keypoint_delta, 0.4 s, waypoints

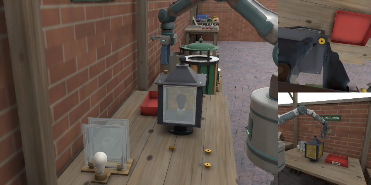R 147 331 1675, -1 100 -1, 35 1 94, 34. Base. Camera 684, 0 29 96, 100 1 0

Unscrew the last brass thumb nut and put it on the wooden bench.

R501549498496500505508498500 B500500500
